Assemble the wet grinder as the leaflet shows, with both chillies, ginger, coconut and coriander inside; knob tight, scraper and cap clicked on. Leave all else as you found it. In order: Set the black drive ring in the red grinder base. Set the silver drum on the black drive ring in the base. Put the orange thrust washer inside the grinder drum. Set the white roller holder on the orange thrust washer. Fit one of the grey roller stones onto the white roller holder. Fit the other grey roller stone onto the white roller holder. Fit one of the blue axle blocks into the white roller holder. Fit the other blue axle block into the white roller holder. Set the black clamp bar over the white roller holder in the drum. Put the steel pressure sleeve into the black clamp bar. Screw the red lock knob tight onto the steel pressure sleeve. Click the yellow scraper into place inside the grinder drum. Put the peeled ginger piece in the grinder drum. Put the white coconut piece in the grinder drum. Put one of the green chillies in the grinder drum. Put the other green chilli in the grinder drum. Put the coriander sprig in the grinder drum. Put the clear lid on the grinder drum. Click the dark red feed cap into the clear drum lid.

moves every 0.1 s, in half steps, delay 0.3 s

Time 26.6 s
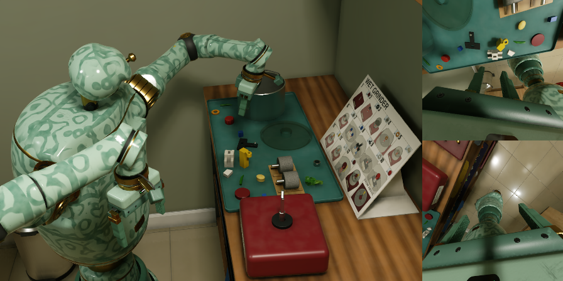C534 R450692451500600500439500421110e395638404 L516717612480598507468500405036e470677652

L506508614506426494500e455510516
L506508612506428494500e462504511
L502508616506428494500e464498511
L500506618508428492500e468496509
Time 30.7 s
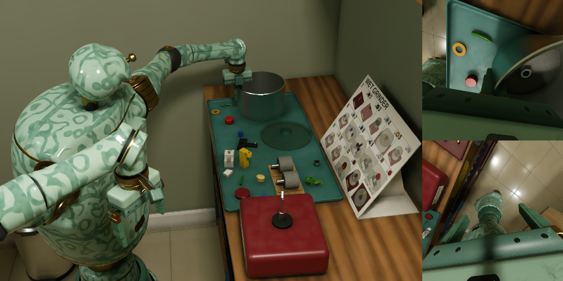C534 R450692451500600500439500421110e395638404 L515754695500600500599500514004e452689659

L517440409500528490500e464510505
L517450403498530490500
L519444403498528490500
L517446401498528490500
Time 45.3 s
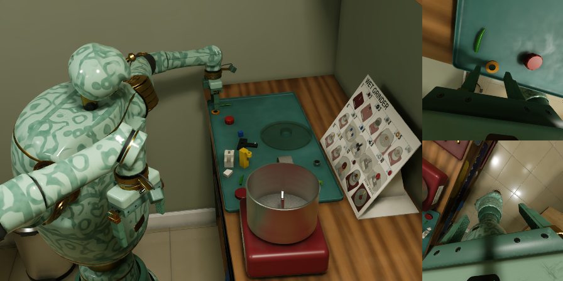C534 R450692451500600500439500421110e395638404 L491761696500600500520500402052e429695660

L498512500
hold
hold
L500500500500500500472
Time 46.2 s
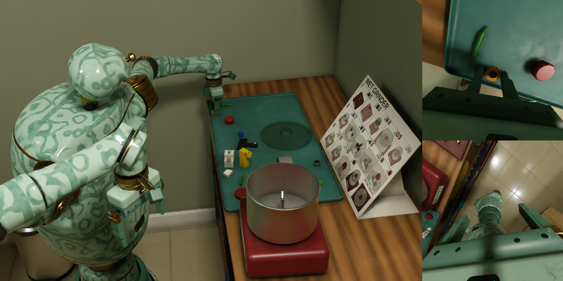C534 R450692451500600500439500421110e395638404 L491769696500600500524500403031e431698659

L502470494500502500490
L507440482500506500500
L520432451500516500500
L535438419500526500500e490482502
L546448396498532500500e506486504
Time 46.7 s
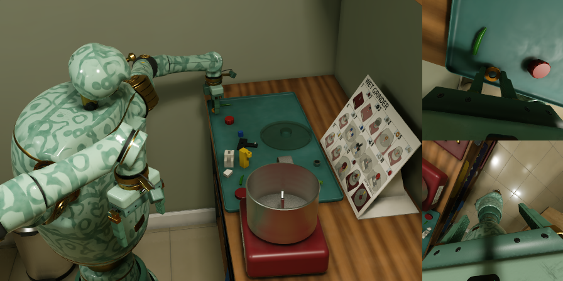C534 R450692452500600500439500421110e395638404 L492765696500600500523500403031e430697660

L548454388498532502500e516484505
L548458386498534502500e528482507
L548458384498534500500e536484507
Re500498502 L546458384498534500500e542480503
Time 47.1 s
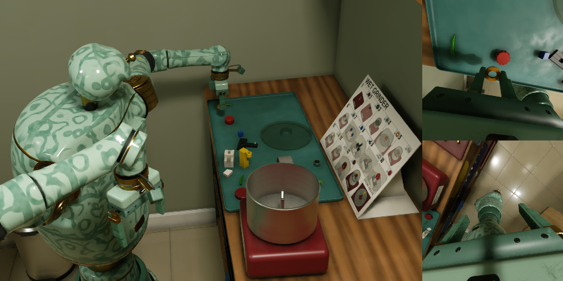C534 R450692451500600500439500421110e395638404 L500753678500600501504501400031e428692660

L542458384498534500500e550480500
L540458383498534500500e558484498
L540456383498534500500e566484494
L538458383498534502500e576482489
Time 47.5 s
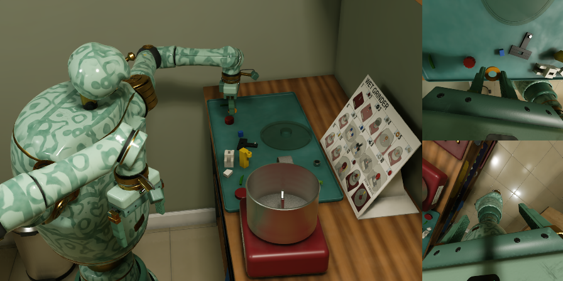C534 R450692451500600500439500421110e395638404 L509744654500600501480501402031e435688661

L538458383500534502500e584482485
L536458381500532500500
L532458381498532500500
L530458381498534500500
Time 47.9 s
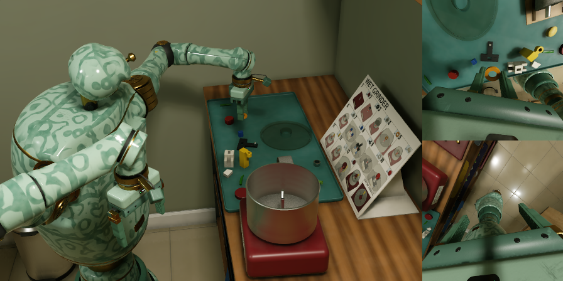C534 R450692451500600500439500421110e395638404 L517735629500600500456500410031e449685660

L528458381498534500500
L526458381500532500500
L524458381500532500500
L522458381498532498500
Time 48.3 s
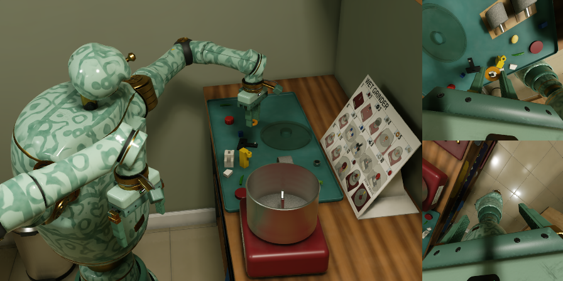C534 R450692451500600500439500421110e395638404 L524726604500600500436500423031e468680654

L520458381498532498500e579466423
L518458381498534500500e573462415
L518458379498534500500
L516460377498534500500
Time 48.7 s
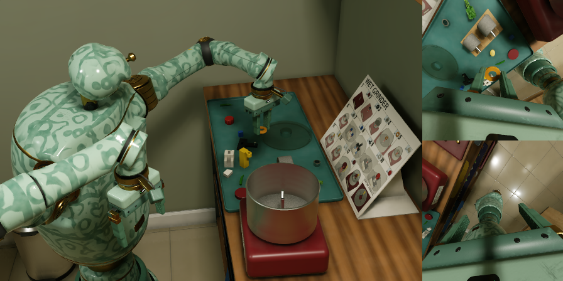C534 R450692451500600500439500421110e395638404 L528718578500600500420500440031e487675641

L516464377498534498500
L514472375498534498500
L512480374498534498500
L510490374498534498500
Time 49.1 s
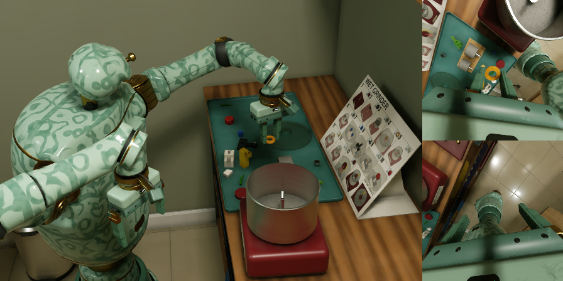C534 R450692451500600500439500421110e395638404 L532709552499600501407499462031e502668621

L508498376498536498500
L506516390498532498500
L507532410498526498500
L504542448498514498500
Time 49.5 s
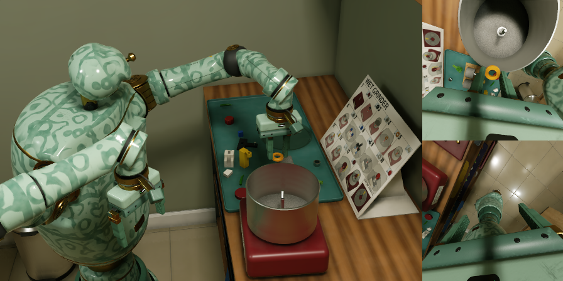C534 R450692451500600500439500421110e395638404 L533706525499600500401499487031e510664596

L503542480498506498500
L502528498
hold
hold
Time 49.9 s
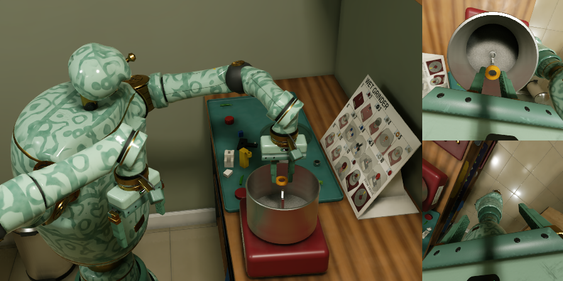C534 R450692451500600500439500421110e395638404 L534713509500600500400500502031e512668578

hold
L500516496502500500500
L502532488504500500500
L500536490
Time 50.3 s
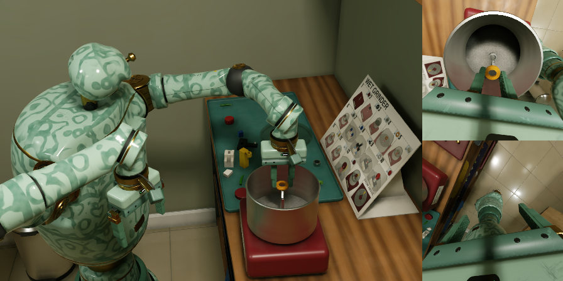C534 R450692451500600500439500421110e395638404 L534715509500600500400500503031e512671578

L500532496
L500526502
L500518502
hold
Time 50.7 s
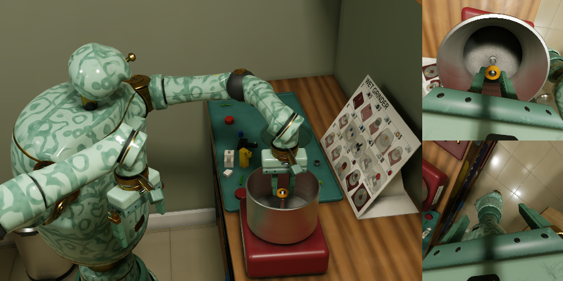C534 R450692451500600500439500421110e395638404 L534721507500600502400500503031e512674576

L498506500
hold
hold
L500498502
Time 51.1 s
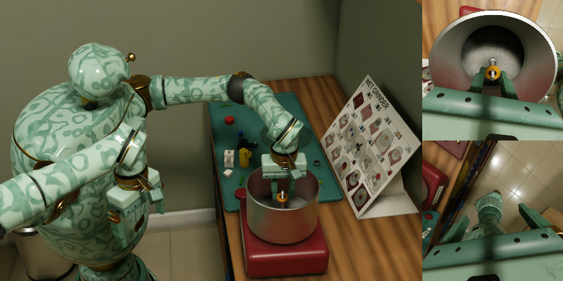C534 R450692451500600500439500421110e395638404 L534724507500600501400500503031e512676576

hold
L500512502
L500536502
L500552502
L500552502
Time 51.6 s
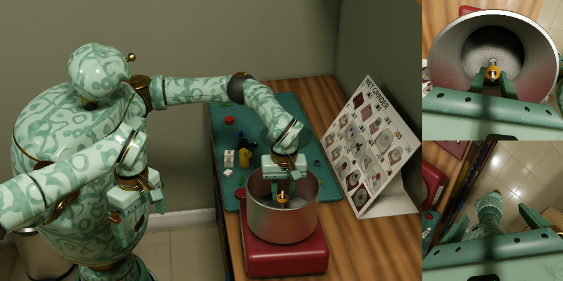C534 R450692451500600500439500421110e395638404 L534725507500600501400500503031e512677576

L500540502
L500528502500500500500e500526500
L500516502
L500506502
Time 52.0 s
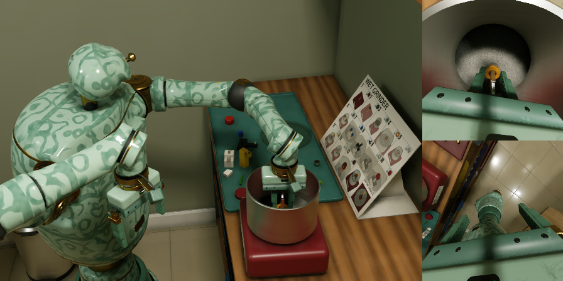C534 R450692451500600500439500421110e395638404 L534735507500600501400500503031e513682576

hold
hold
L500500500
hold
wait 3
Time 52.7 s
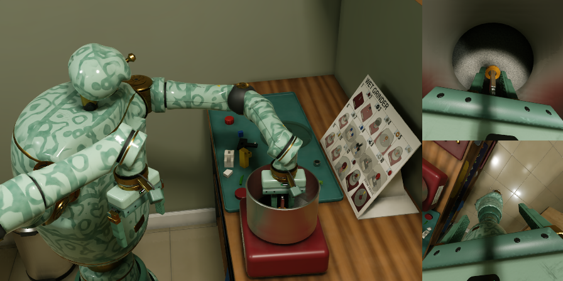C534 R450692451500600500439500421110e395638404 L534737507500600502400500503031e513685576

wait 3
L500500500500500500512
hold
hold
L498498500
L498492500
L498466502
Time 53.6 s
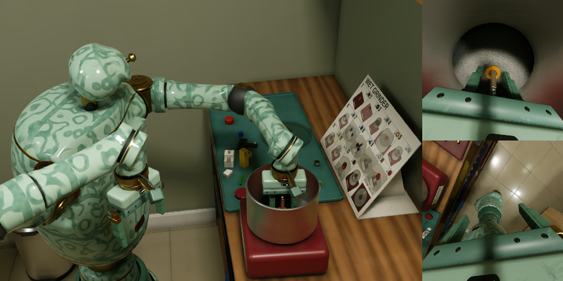C534 R450692451500600500439500421110e395638404 L535737507500600502400500503043e513685576

L500436502
L500400502
L496382504
L491386520
